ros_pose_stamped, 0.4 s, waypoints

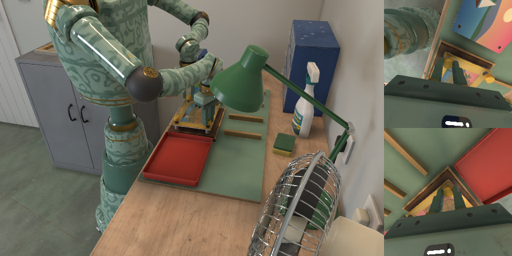R 401 -80 962, -1 1 -100, -47 -88 0, 23. L 278 92 965, 0 -1 -100, 98 18 0, 23. Base. Camera 584 -968 1534, -22 80 -56, 97 26 -1
right_pose: {position: {x: 0.4006, y: -0.0795, z: 0.9624}, orientation: {x: -0.971, y: 0.240, z: 0.007, w: 0.001}}
right_gripper: {position: 0.0232}
left_pose: {position: {x: 0.2783, y: 0.0924, z: 0.9646}, orientation: {x: 0.640, y: 0.768, z: -0.004, w: 0.004}}
left_gripper: {position: 0.0225}
base: {forward: 0.0000, left: 0.0000, turn_left: 0.000}

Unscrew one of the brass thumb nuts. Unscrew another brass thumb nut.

right_pose: {position: {x: 0.4014, y: -0.0794, z: 0.9614}, orientation: {x: -0.969, y: -0.247, z: 0.006, w: 0.006}}
right_gripper: {position: 0.0131}
left_pose: {position: {x: 0.2784, y: 0.0928, z: 0.9625}, orientation: {x: 0.198, y: 0.980, z: -0.005, w: 0.000}}
left_gripper: {position: 0.0131}
base: {forward: 0.0004, left: -0.0001, turn_left: 0.000}
